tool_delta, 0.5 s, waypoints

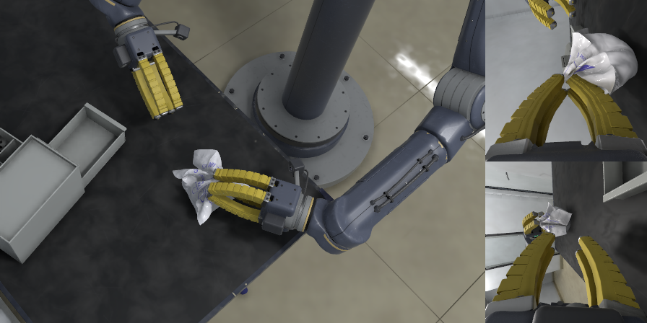R -16 1030 617, 44 42 -79, -21 91 37, 41. L 71 1012 462, -95 8 31, 6 100 -7, 0. Camera 1115, 11 89 45, 99 -12 0

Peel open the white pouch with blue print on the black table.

R500500500500500500499 L505495510
